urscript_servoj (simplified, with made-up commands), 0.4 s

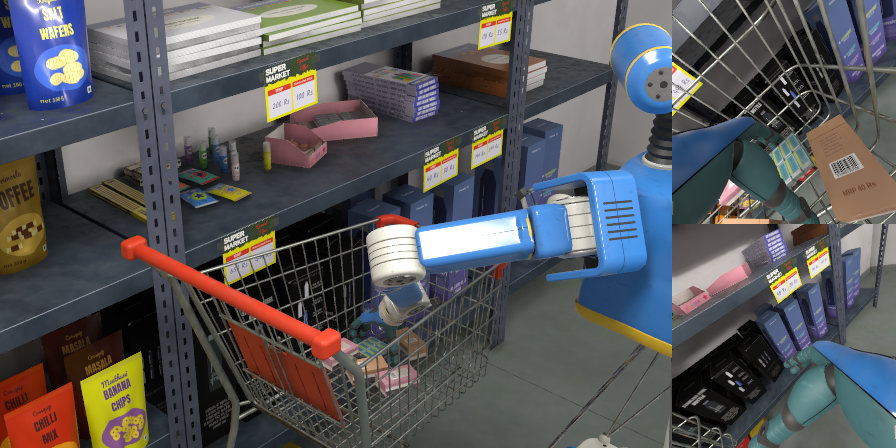R joints 3 16 -34 134 -14 -81 118, 491 -48 759, 56 66 -50, 60 -74 -31, 96, tips 15 -12 123, 21 106 124, 4 106 125. L joints 64 61 -104 103 17 -43 101, 550 234 571, 1 0 -100, -100 2 -1, 96, tips 15 12 123, 21 -106 124, 4 -106 125. Torso joints 443. Base. Camera -617 1524 1728, 64 -64 -43, -71 -71 -1
right: servoj([0.0520, 0.2743, -0.5948, 2.3408, -0.2440, -1.4199, 2.0650])
right: rq_move(0)
right: set_thumb([0.015, -0.012, 0.123])
right: set_index([0.021, 0.106, 0.124])
right: set_middle([0.004, 0.106, 0.125])
left: servoj([1.1156, 1.0709, -1.8124, 1.8036, 0.3012, -0.7440, 1.7566])
left: rq_move(0)
left: set_thumb([0.015, 0.012, 0.123])
left: set_index([0.021, -0.106, 0.124])
left: set_middle([0.004, -0.106, 0.125])
set_torso([0.443])
set_base([0.000, 0.000, 0.0000])

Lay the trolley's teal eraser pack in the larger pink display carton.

left: servoj([1.1130, 1.0651, -1.8088, 1.7981, 0.2977, -0.7557, 1.7615])
left: rq_move(26)
left: set_thumb([0.015, 0.003, 0.124])
left: set_index([0.021, -0.095, 0.125])
left: set_middle([0.004, -0.097, 0.125])
